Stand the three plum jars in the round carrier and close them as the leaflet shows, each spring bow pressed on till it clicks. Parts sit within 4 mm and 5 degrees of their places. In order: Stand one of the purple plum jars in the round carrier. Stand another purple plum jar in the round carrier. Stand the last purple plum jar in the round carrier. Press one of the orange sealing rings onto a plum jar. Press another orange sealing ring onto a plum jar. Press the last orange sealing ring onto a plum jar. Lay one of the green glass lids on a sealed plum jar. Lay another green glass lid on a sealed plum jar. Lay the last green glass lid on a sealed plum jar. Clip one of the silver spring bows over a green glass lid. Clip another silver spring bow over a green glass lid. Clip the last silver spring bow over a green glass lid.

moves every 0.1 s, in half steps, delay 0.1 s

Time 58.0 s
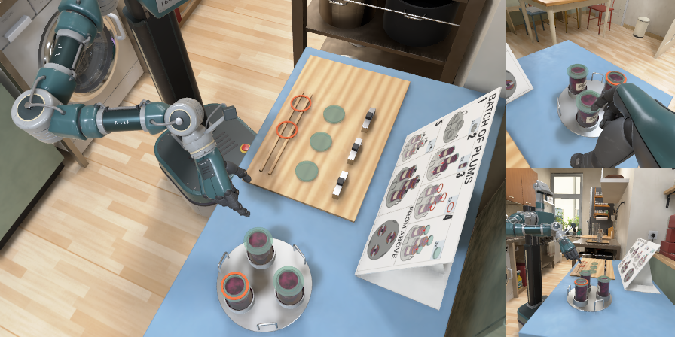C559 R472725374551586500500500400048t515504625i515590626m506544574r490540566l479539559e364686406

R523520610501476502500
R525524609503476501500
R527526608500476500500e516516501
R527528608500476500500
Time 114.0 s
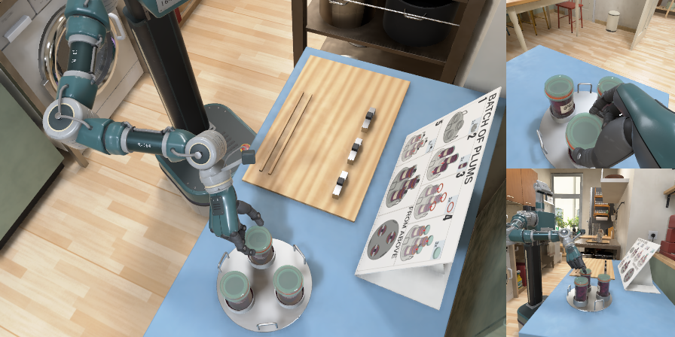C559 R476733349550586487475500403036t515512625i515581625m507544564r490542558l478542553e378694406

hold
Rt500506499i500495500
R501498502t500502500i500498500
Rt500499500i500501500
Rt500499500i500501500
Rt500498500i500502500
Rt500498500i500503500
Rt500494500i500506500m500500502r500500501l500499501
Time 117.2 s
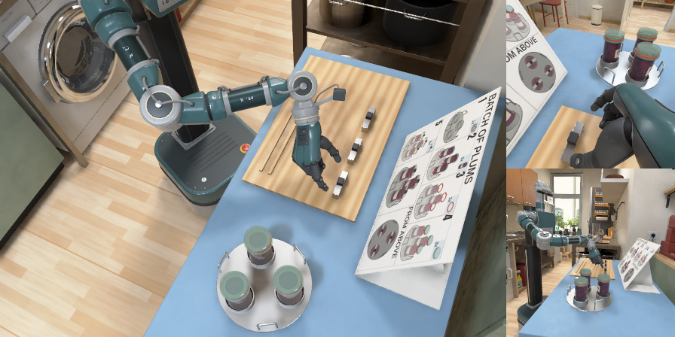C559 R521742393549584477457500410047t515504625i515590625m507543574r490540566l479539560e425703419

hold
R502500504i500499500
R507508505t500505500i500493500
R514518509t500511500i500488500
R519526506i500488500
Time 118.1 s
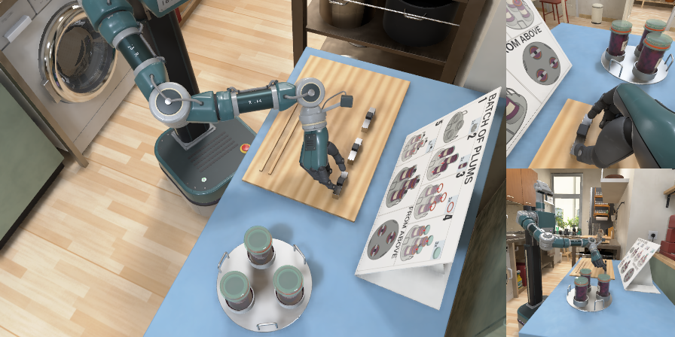C559 R526749393549584477457500410025t515518625i515574625m507543574r490540566l479539560e430705423

Rt501502499i501492499m500500499r500500498l500500499
Rt500503500i500497500m500500501r500500499l501500500
Rt500506499m499500500
Rt499501500i499500500m500500501r500500501l500500501
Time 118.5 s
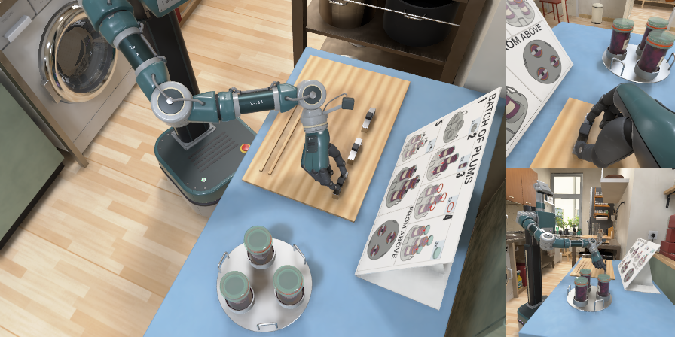C559 R526750393549584477457500410019t515522624i515569625m507543574r490540565l479539559e430705424

Rt500504500i500496500
hold
Rt500504500i500496500
Rt500504500i500496500
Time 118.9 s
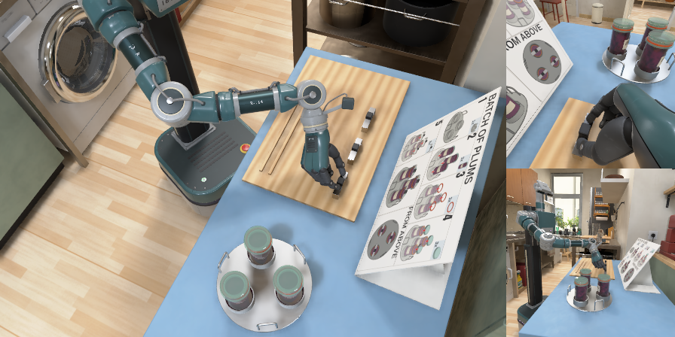C559 R526750393549584477457500410014t515525624i515566625m507543574r490540566l479539560e430705424

Rt500504500i500496500
Rt500504500i500496500
Rt500504500i501496500
Rt500504500i501495500
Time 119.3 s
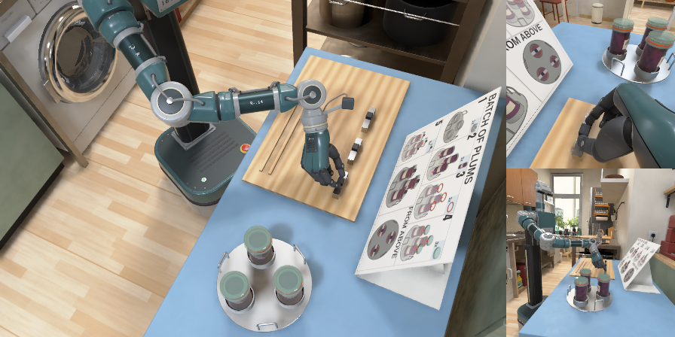C559 R526750393549584477457500410007t515530624i515562625m507543574r490540566l478539560e430705424

Rt500501500i500499500
Rt500507498i501493498m500500499r500500499l500500499
Rt501513496i502487495m500500497r500500497l501500497
R499496503t501517494i502484493
R499480503i502484494m500500497r500500497
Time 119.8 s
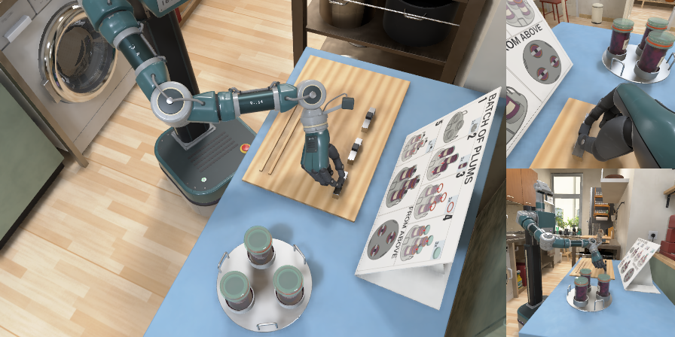C559 R526750393549584477457500410005t515532624i516560625m507543573r490540565l478539559e430705424

R495458498t502517494i503484494m500500497r500500497l501500497
R479438482t502517495m500500497e483472473
R463430463m500500497r500500497e466468461
R447428446m500500497r500500497l500500498e452468455
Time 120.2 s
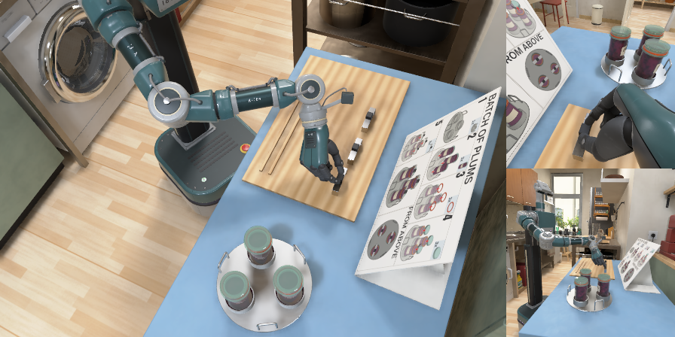C559 R525743392549584477457500410004t515532624i516560625m507544569r490540561l479539555e429703421

R439436439e442474458
R435444435m500500497r500501497l500500498e437474461
R433450431e435476466
R430456430m500500497l500501498e434478469
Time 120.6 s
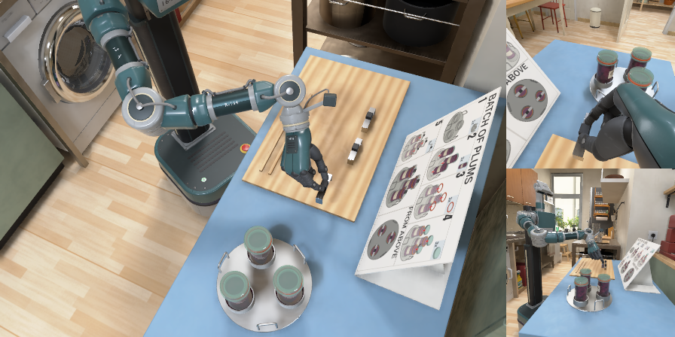C559 R513730379549584477457500410004t515533624i516560625m507544566r491540558l479539553e417697412

R429458429e430480473
R427462430m500501498r499501499e434482478
R428464427e434482482
R426470426r499501499l500501500e435480484
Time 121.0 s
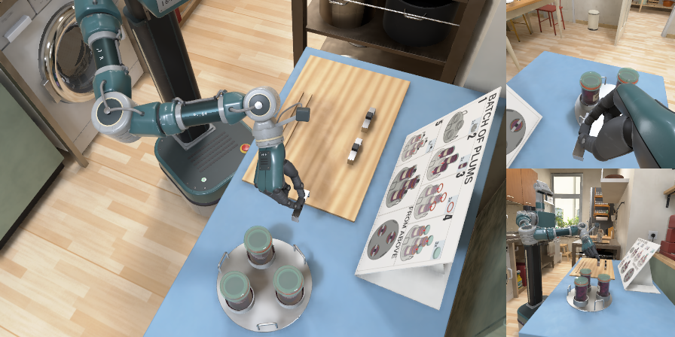C559 R500722366549584477457500410004t515533624i516560625m507544564r491541557l479540551e403692407

R426472426499500498500e439480487
R426476426e439482491
R425480424e445486495
R425486424e449488497
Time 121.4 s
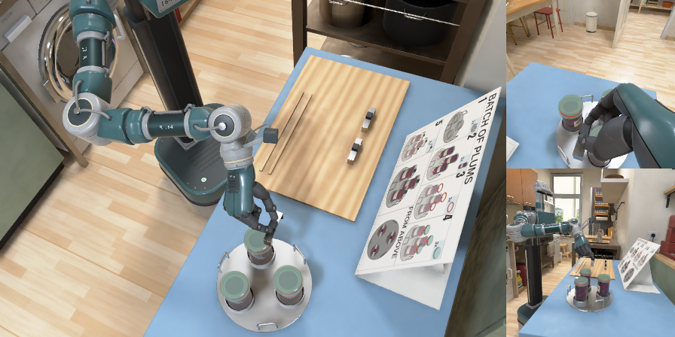C559 R483716348549584477457500410004t515533624i516560625m507545563r490542556l478541551e390689404

R425494424e454492499
R428506427e460494501
R435520435
R452532455
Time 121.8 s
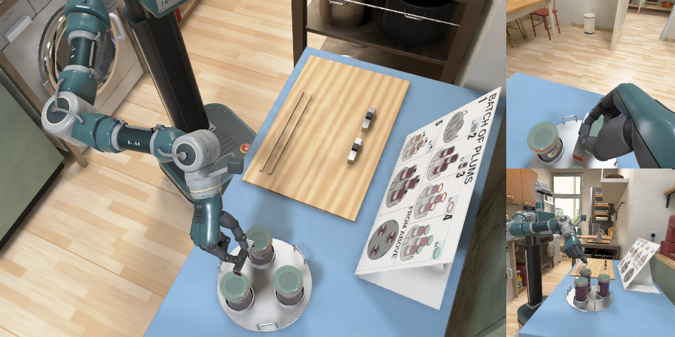C559 R470715334549584477457500410004t515533624i516560625m507545563r490542556l478541551e380686403

R472536476
R492522493t503516494r500501499
R498508501
hold
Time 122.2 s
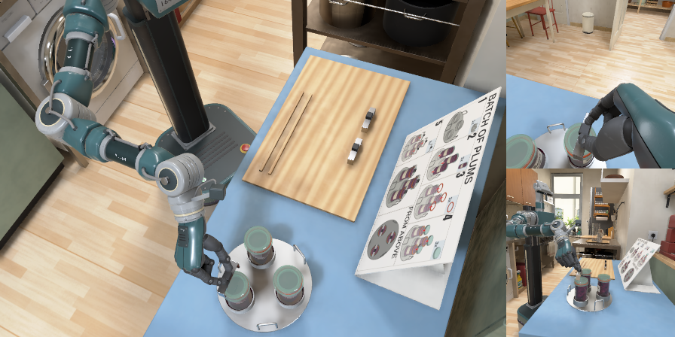C559 R461722325549584477457500410004t515533624i516560625m507545563r490542556l478541551e377688404

R500498504498500501500
hold
hold
hold
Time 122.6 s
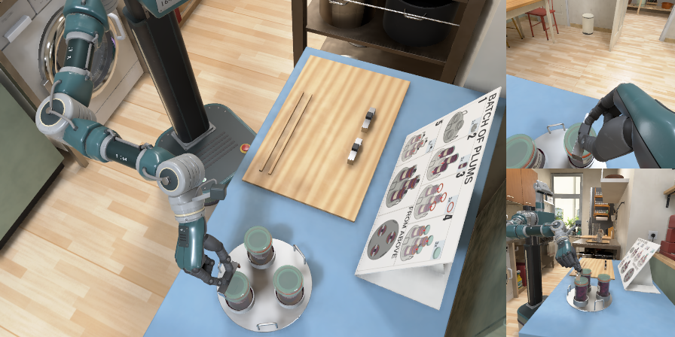C559 R461722325549584476457500410004t516533624i516560625m507545563r490543556l478541551e377688404

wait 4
R504506500
R508514498500502500500
R508526498
R506530499
R503526501
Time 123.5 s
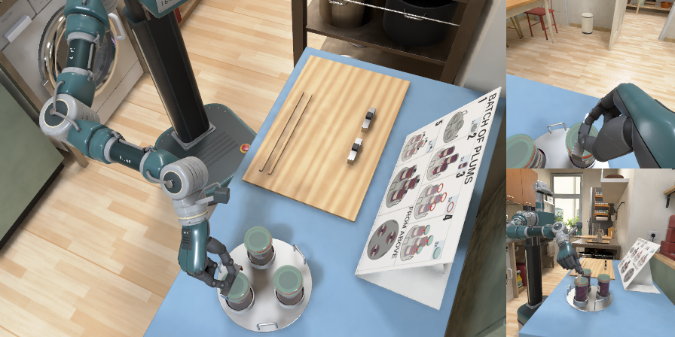C559 R463724325549584476457500410004t516533624i516560625m507545563r490543556l478541551e379689404

R501518502
hold
R500502504
hold
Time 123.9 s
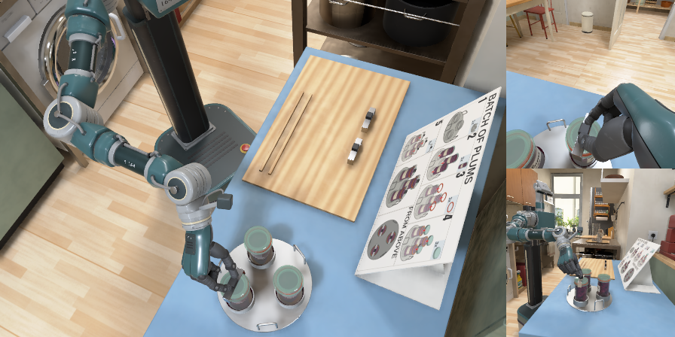C559 R463729324549584476457500410004t516532624i516560625m507545563r490543556l478541551e380691405

hold
R499504503
R499510503
R499516503
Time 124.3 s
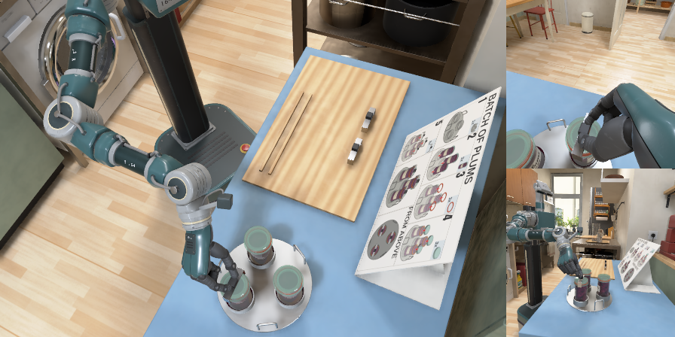C559 R463729324549584476457500410004t517532624i516560625m507545563r490543556l478541551e380691405

R499520503
R499524503
R499528503
hold
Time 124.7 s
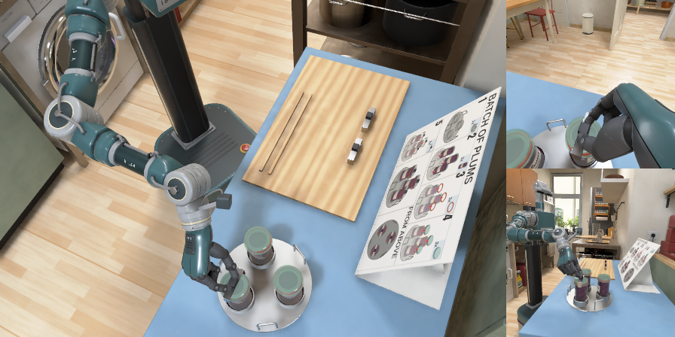C559 R463730324550583475457499410004t518532624i517559625m507545563r490543556l478541551e380692405

Rt499517495
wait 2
R502530504
R502534504
R501536502
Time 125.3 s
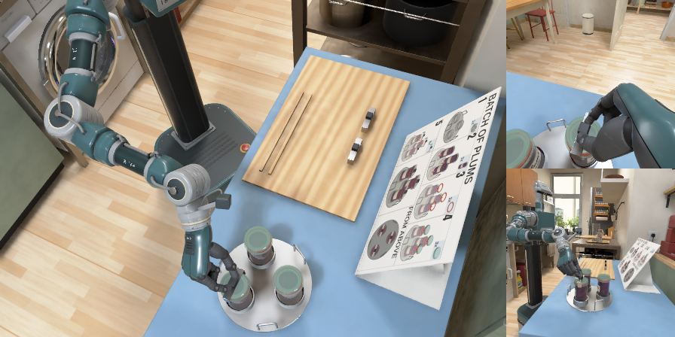C559 R463730324550583475457499410004t518532624i517559625m507545563r490543556l478541551e380692405

R500540504
hold
hold
hold
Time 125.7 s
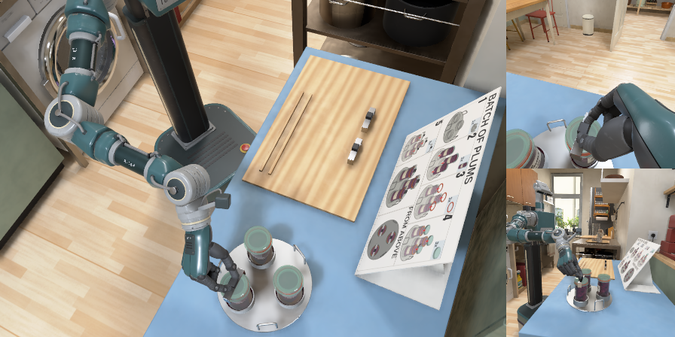C559 R463730324551582474457499410004t519532624i517559625m507545563r490543556l478541551e380693405

R501530502t498514496i501487496e504500500
R501522502t497512497i500489497
R502514504t497510497i500490497
R502506504t497509498i500492498
R500500504
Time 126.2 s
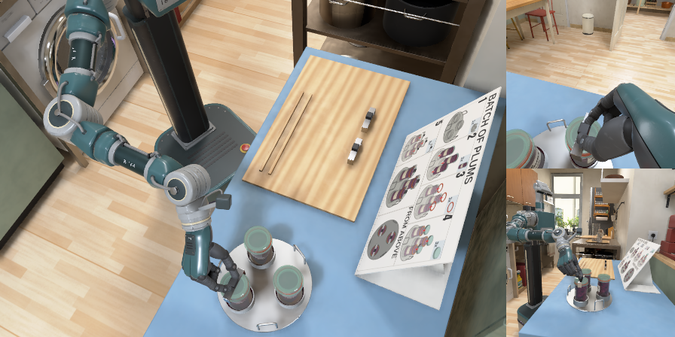C559 R463730324550583475457499410005t518532624i516559625m507545563r490543556l478541551e380692405

R500494504t499508498i501493498
Rr500500501
R500496504t500507498i501493498m500500501
hold
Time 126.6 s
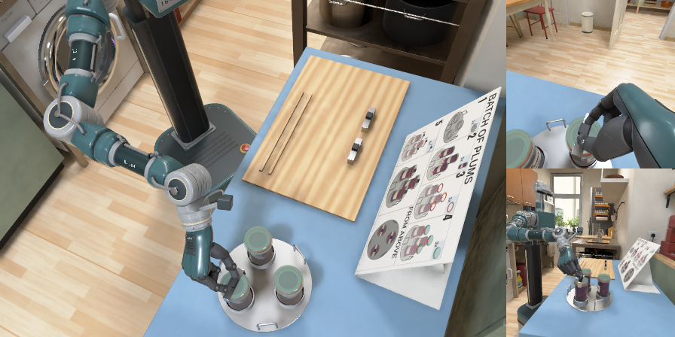C559 R463729324549584476457500410006t516531624i516560625m507545563r490543556l478541551e380691405

hold
R500496504m500500501l500500501
R500494504i501493498r500500501
hold
Rm499500501
hold
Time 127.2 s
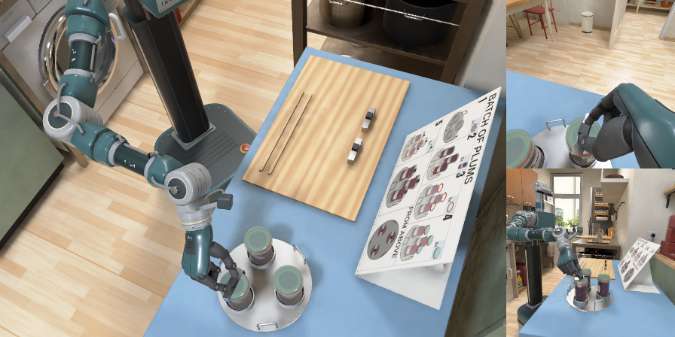C559 R463729324549584476456500410006t516531624i516560625m507545564r490543557l478541552e380691405

hold
R499496503t501503499i501497499
R499498503t501500500i500499500m501500500
Rt500499500i500501500
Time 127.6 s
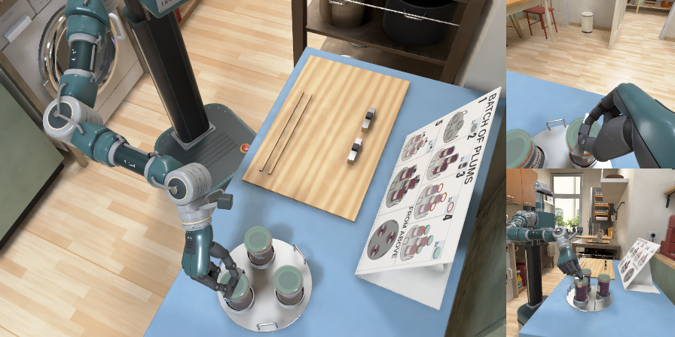C559 R463729324549584476456500410006t516531624i516560625m506544565r490543558l478541552e380691405

Rt500498500i499502500
Rt500498500i500502500
Rt500497500i500503500
Rt500493500i500509500m499499503r500499503l500500502
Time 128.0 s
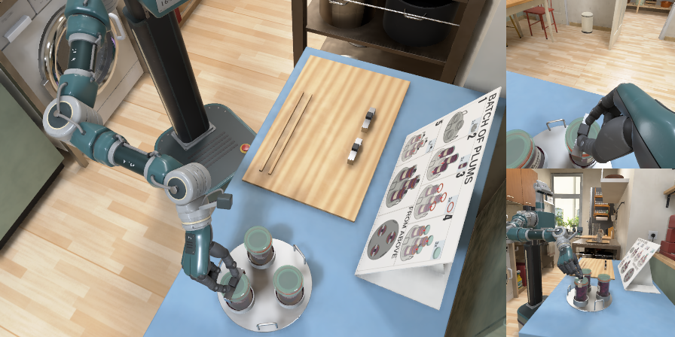C559 R463729324549584476456500410009t516529624i515562626m507544565r490543558l478541552e380691405

Rt499494500m499498504r500498504l500500503
Rm500497505r500500504l501498505
Rm500500506r500501503l501499503
Rm500501505r500500503l500500502
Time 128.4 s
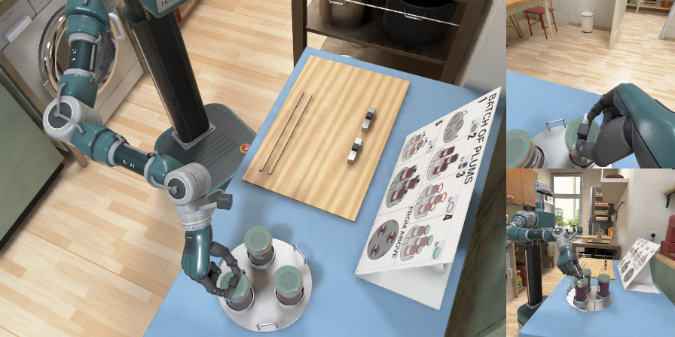C559 R463729324549584476456500410018t515523624i515571626m507542569r490541562l478540556e380691405

Rm500502504r500500502l500500502
R501484506
R505462509r500499501
R517446529r500499501
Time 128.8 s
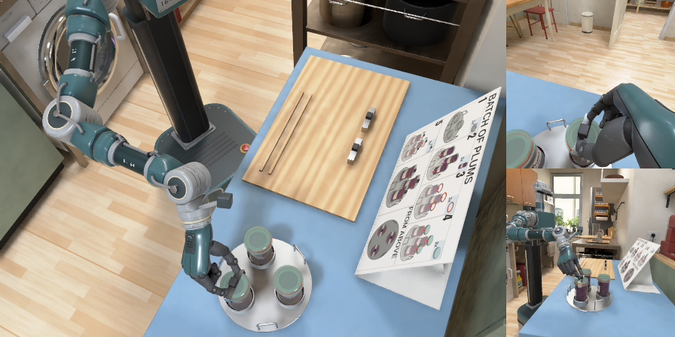C559 R463727325549584476457500410020t515522624i515571626m507544574r490542564l478540559e380691405

R536448560l501499501
R553462585r500499501e514492497
R561476597e523496497
R564490602e531504500
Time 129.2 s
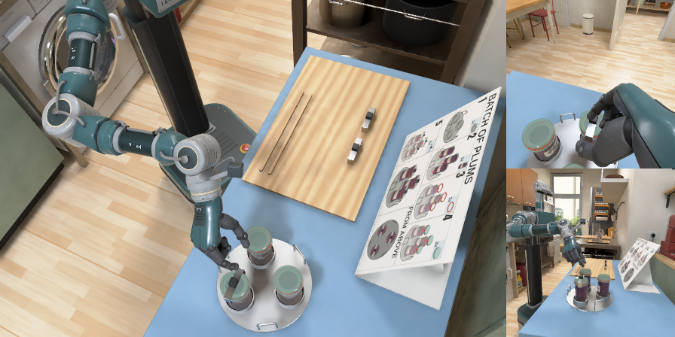C559 R471718337549584476456499410020t515522624i515571626m507544574r490540565l479539560e381689404

R564498602e539512502
R564504602e545514504
R566508601e553516506
R566510601e558516508
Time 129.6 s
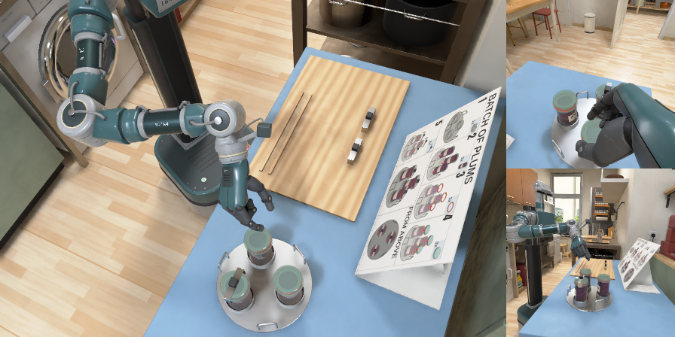C559 R484718357549584475456499410020t515522624i515571626m507544574r490540566l479539560e388690404

R565514599
R565516599
R567518598
R569520597e575516524
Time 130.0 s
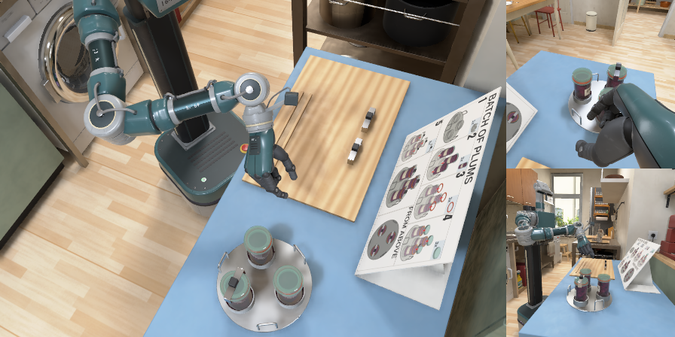C559 R495720374549584475456499410020t515522624i515571626m507544574r490540566l479539560e400694407

R568522596e577514527
R567524594e577514532
R567528594e579520540
R569532590e579520547
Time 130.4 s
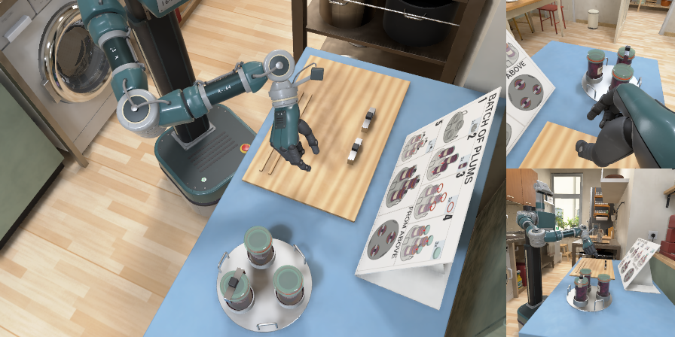C559 R511726396549583475456499410020t515522624i515571626m507544574r490540566l479539560e416698412

R571536589e580518553
R570542583e577516557
R570548574502500499500e572516560
R560548555
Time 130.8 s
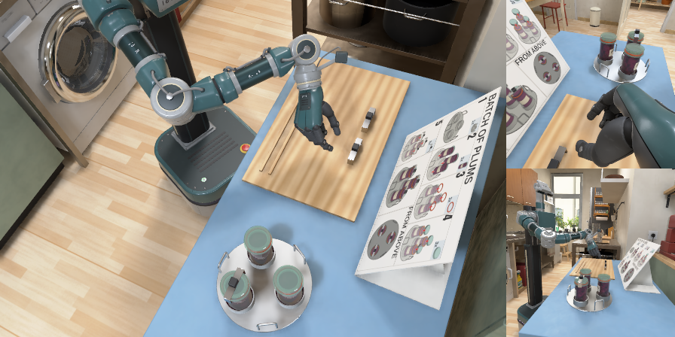C559 R525734413549584476456500410020t515522624i515571626m507544574r490540566l479539560e432701422

R548544531500500500500
R526530511
R511514503
hold
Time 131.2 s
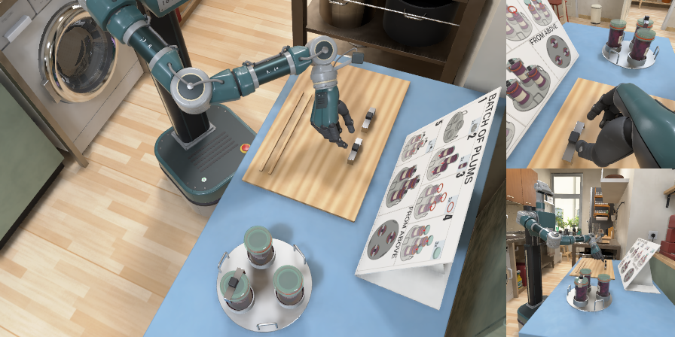C559 R534741418549584476456500410020t515522624i515571626m507544574r490540566l479539560e441704432

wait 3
R498500501
hold
hold
R501500502
R505510504
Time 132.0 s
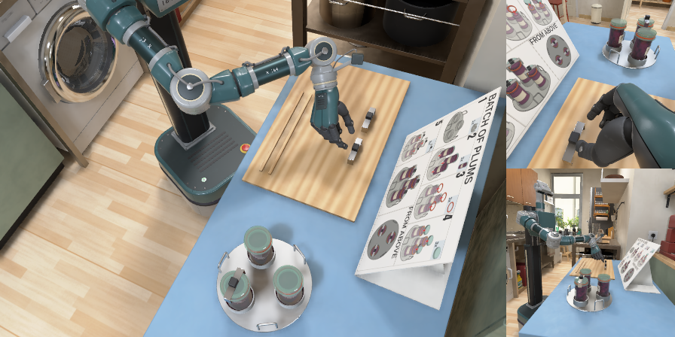C559 R533742418549584476456500410020t515522624i515571626m507544574r490540566l479539560e441704432

R510520506e510494506
R513528504e515488508
R517530498e517490511
R514528497
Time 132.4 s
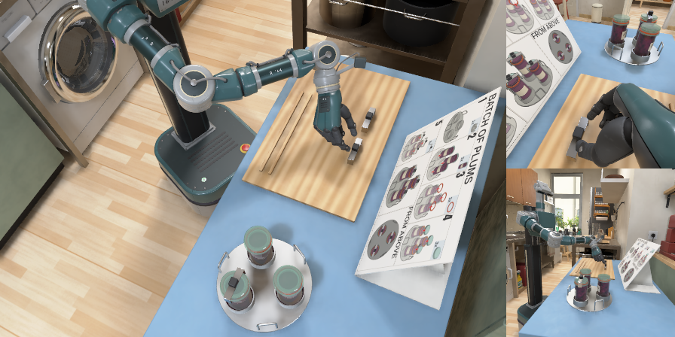C559 R536746419549584476456500410020t515522624i515571626m507544574r490540566l479539560e443703433

R510520497
R504510500
hold
hold
